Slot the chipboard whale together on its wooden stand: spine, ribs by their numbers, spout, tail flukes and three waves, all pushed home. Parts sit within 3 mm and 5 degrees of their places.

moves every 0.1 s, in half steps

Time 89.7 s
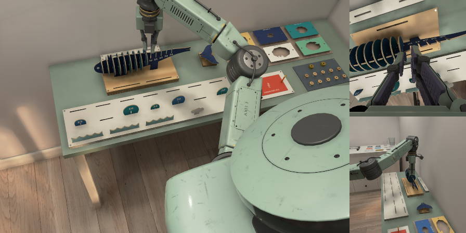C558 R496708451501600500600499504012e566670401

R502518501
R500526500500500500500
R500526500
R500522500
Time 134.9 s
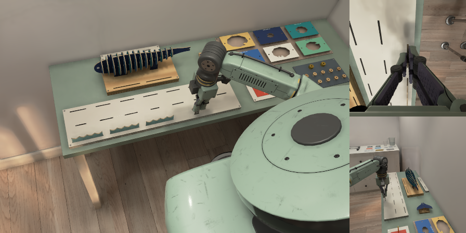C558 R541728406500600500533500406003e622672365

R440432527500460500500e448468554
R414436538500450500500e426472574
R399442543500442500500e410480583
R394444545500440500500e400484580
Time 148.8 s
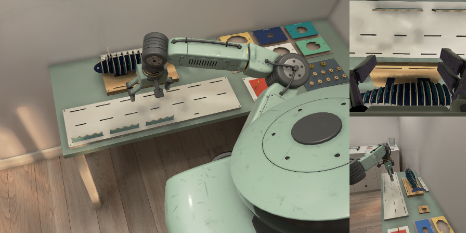C558 R497719406495599516405501468111e590662390

R436542395507500504500
R437544402507500504500e428516536
R443548420505500503500e423530538
R454556439504500502500e429524530
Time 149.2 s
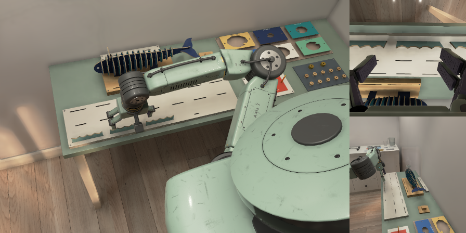C558 R485727387494597522405501468111e574664397

R474556472
R489548499501500503500
R497530505
hold
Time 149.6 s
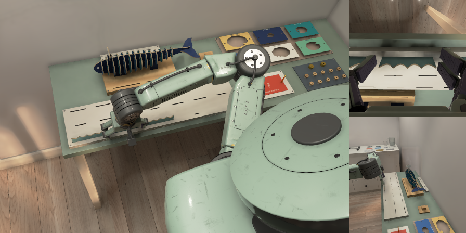C558 R480739383493597523405500469111e568668400

hold
hold
R499500502498500499481
hold
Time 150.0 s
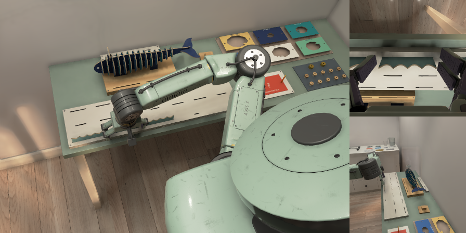C558 R480739383493597523405500469110e568668400

R500500500500500500500
hold
hold
hold
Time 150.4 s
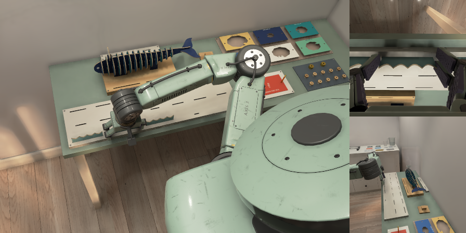C558 R480739383493597523405500469099e568668400

hold
R500502500500500500490
R500498500
R500486500
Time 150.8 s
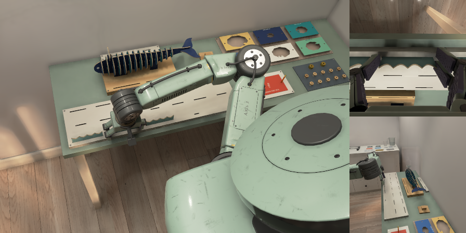C558 R480739383493597523405500469099e568668400

R503470504
R509456516
R520452534e543480484
R538462561
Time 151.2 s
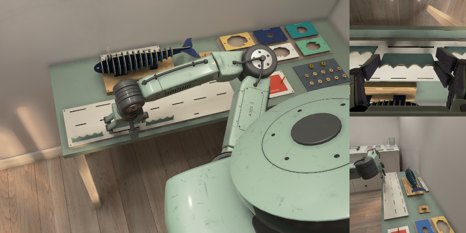C558 R482730386492597523405500468099e573665398

R551476582
R558488595
R556496594e566514474
R556502594e556514476
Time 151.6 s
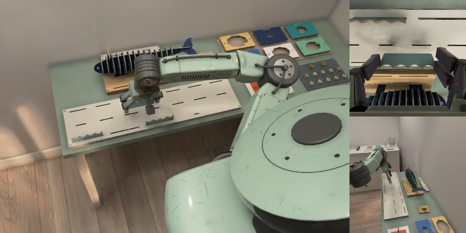C558 R492727403492597522405500468099e589668393

R555506596503500499500e550520479
R554510597e539520482
R547512594e526520489
R537512583e514518496
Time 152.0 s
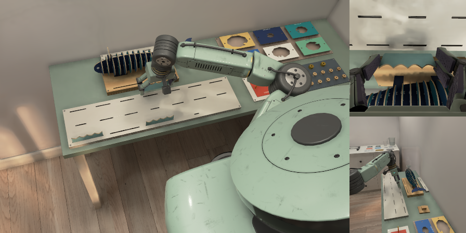C558 R505729426492597523405500468099e597673389

R525516572e504512500
R507518554
R495516538
R492510519
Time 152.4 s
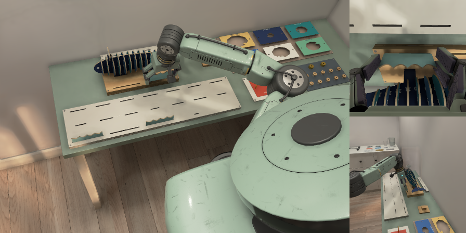C558 R508732438493597523405500468099e596676391

R497504505
hold
hold
R497502501500500504500
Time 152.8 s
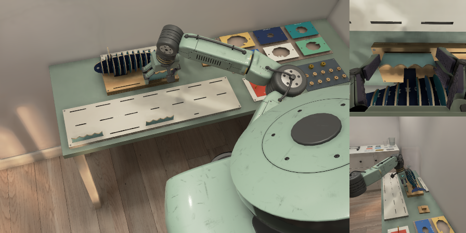C558 R507733439493597523405500468099e596676391

R496504503498500508500
R499504502
R500504500498500504500
R502504496
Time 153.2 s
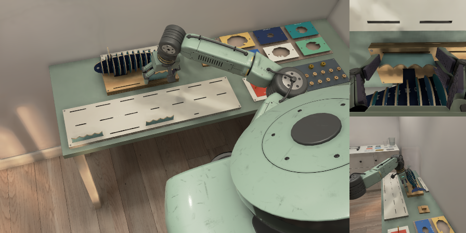C558 R507734439489597522405496468099e597678390

R503504495
R504504497
R504504502
R501510503500502496500
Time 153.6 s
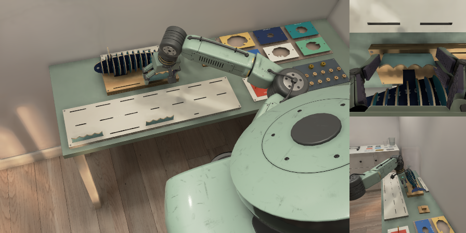C558 R507734439488597523405496468099e598679390

R499514502502502492500
hold
R498504499
hold
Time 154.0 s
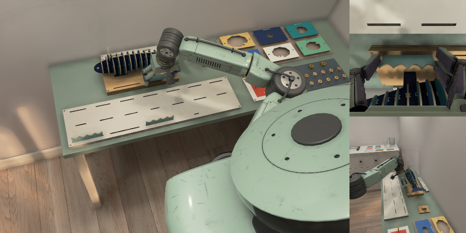C558 R507736439492597524405500469099e596678391

hold
R500510500
R498516499
R498518499
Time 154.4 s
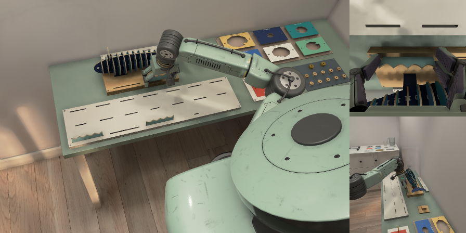C558 R507738439492597524405500469099e596679391

R498514499
R498510499
R498506499498500499500
R498504499
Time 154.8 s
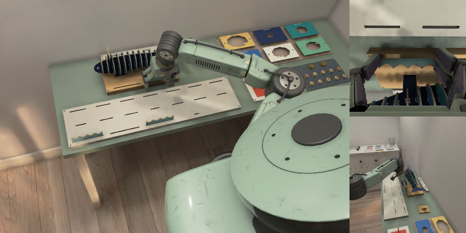C558 R507738439492597524405500469099e596680391

R498502499
hold
hold
R498502499500500500511
hold
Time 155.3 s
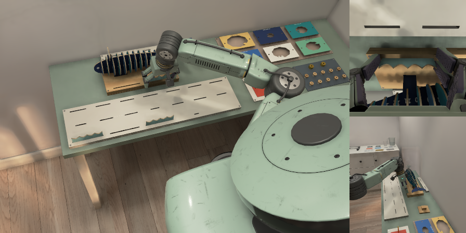C558 R507738439492597524405500469101e596680391

hold
hold
hold
hold
R501488498
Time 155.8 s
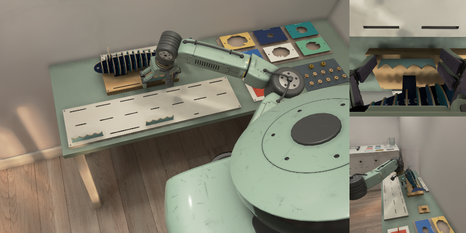C558 R507739439492597523405500469110e596680391

R504468493e503478495
R501462473e507472490
R495470443e511474488
R477478420
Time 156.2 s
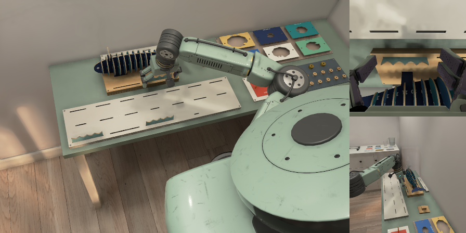C558 R507732432492597524405500469110e597675390

R455480410
R435482406
R428484411e440474527
R422484413e428468527
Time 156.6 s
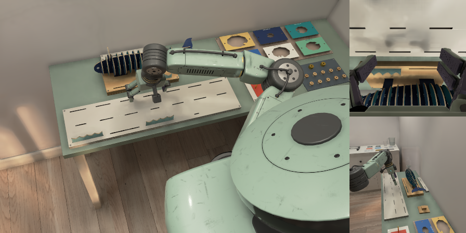C558 R494728413492597524405500469110e589670393

R421486414e420472527
R418488412e411476527
R419488418e406478522
R416490416e397480519
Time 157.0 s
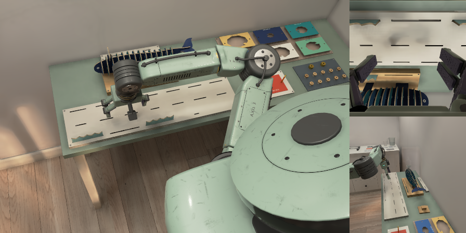C558 R477725395493597524405501469110e570664398

R415496418e393480513
R414504420e387486507
R414514424e385498502
R426530440497498501500e402506497
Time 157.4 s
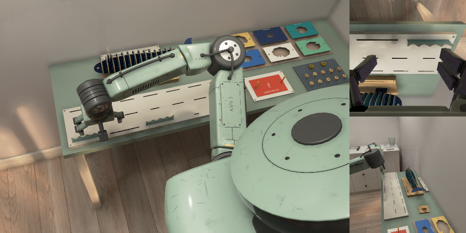C558 R461725379493597524405501469110e545661400

R443550462
R465558485
R484554500
R494538506
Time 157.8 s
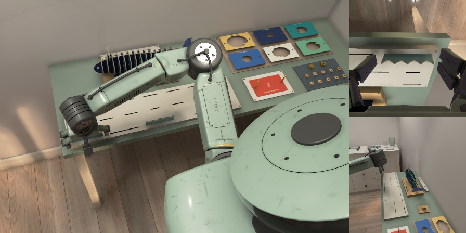C558 R450737372493597523405501469110e534666400

R500516504
hold
hold
hold
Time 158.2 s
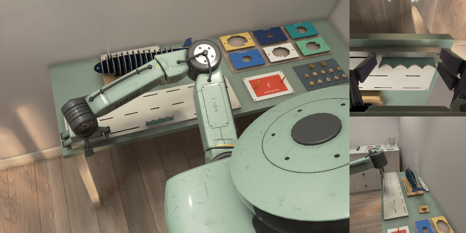C558 R450739373493597523405500468110e534667401

R500500500500500500481
hold
hold
hold
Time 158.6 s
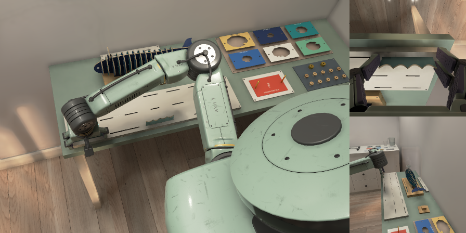C558 R450739373493597523405500468100e534667401

hold
hold
hold
hold
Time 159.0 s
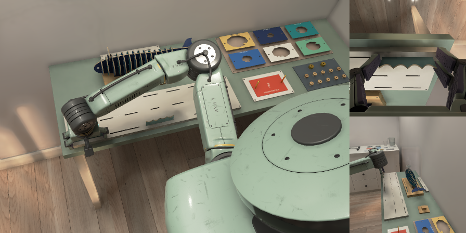C558 R450739373492597523405500468099e534667401

R500492500
R499478502
R504462509e514478496
R514454524e531472496
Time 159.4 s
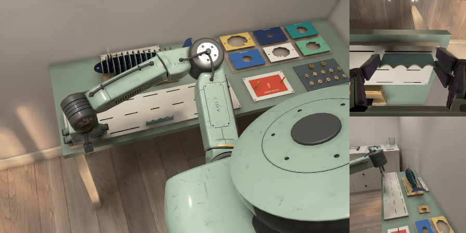C558 R451733374492597523405500468099e535665400

R531456548
R545470572
R556482589
R558492595e586508501
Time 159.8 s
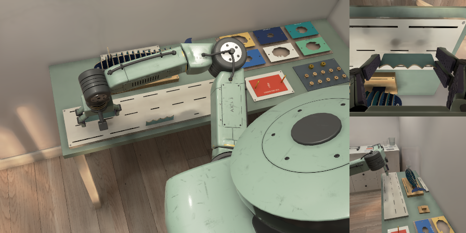C558 R459727388492597522405500468099e550664401

R555500596e579508497
R557504597e571512495
R556508598e565514494
R553510596
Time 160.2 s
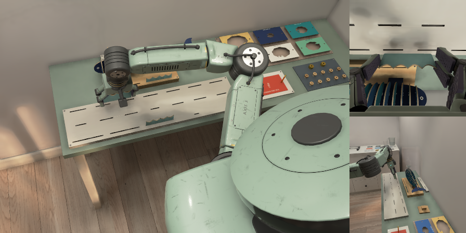C558 R473728411492597522405500468099e566666400

R543512589
R532514581
R516516563
R500518546
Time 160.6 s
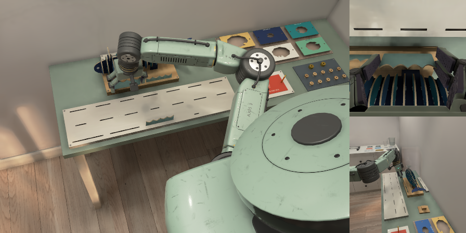C558 R478731427493597522405500468099e573671400

R495516527e489502503
R494508511e493496501
Re497500501
hold
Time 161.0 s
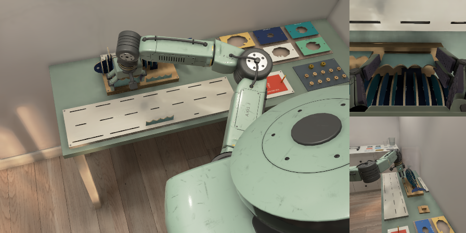C558 R477733429493597523405500468099e571672400

hold
R502504501500500504500
R501506503498500508500
R501506503
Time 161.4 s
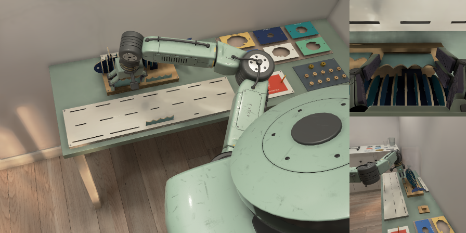C558 R478734429490597522405497468099e573673400

R500504500
R500504496
R501504494
R504504497
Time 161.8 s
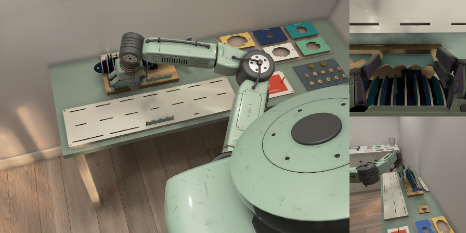C558 R478734429489597522405497468099e573674400

R504506502
R502510501499502497500
R497514501501500494500
R498512499501500494500
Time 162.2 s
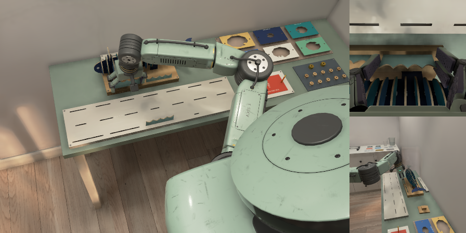C558 R478735429491597523405499468099e572674400

hold
hold
hold
R500510500
R500518500
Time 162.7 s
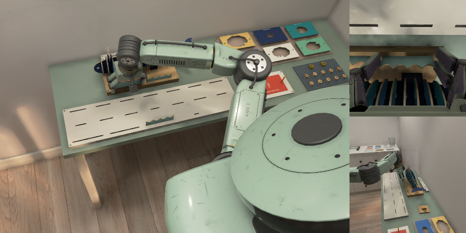C558 R478737429492597523405500468099e572674401

R500518500
R500514500
R500510500
hold
R500506500
R500504500
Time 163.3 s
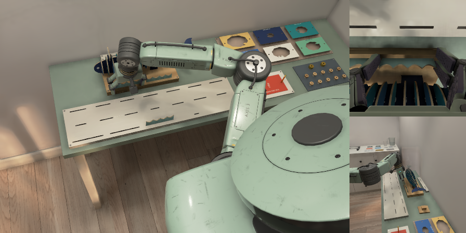C558 R478738429492597523405500468099e572675401

hold
hold
R500500500500500500500
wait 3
R500500500500500500511
hold
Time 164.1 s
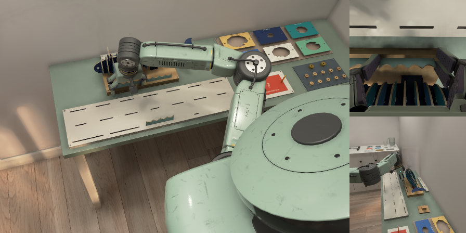C558 R478738429492597523405500468102e572675401

hold
hold
R501492498
R501474494498500499500
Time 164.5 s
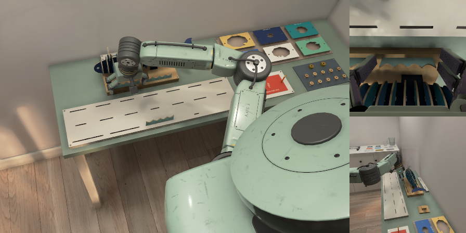C558 R478737429492597523405500468110e572675401

R503464490
R501476494
R501494498
hold
hold
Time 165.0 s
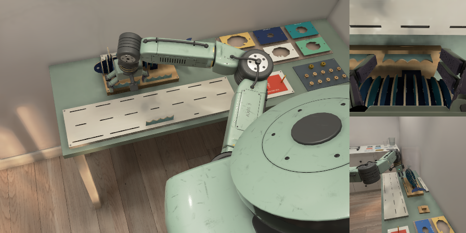C558 R478733428493597522405500468110e572673400

R516492479500486500460
R533486459502470501460e552496483
R547484455502456501460e571496474
R550486461499448502460
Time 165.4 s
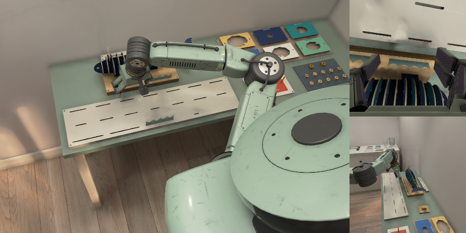C558 R483731422489597522411500455100e581672397

R552488467499444502460
R554488468500442500460
R556488467500442500460e567518464
R556488469499444502460
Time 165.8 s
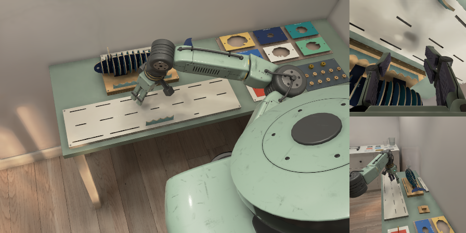C558 R494728415480597516437500423064e597677390

R556488469499444502460
R554490468500444500461
R554492468500444500500
R556494467500444500500e546528461
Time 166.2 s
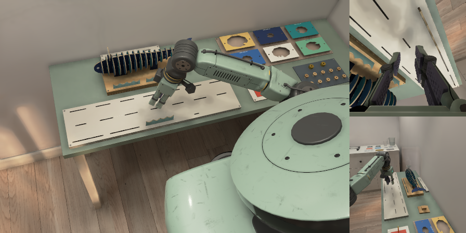C558 R508725407474596506479500402024e610684382

R556500467500444500500e544530460
R552508467500444500500e534536466
R541526470500446500500e525542475
R524540477498456499500
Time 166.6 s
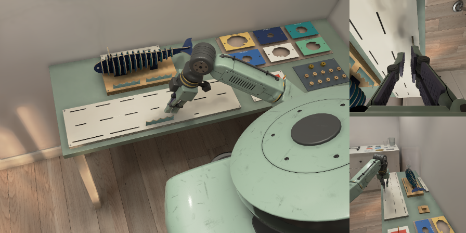C558 R518726401473596496515501401012e618692374

R507548483498472499500
R493544492
R492526498
R497508501
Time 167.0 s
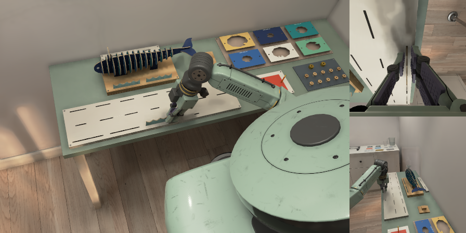C558 R519736398474596491532500405012e618698374

hold
hold
R500500500500500500488
hold
hold
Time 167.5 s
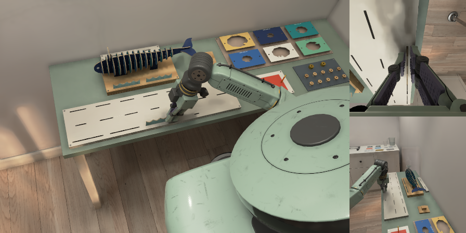C558 R519736398474596491532500405009e618698374

hold
hold
hold
hold
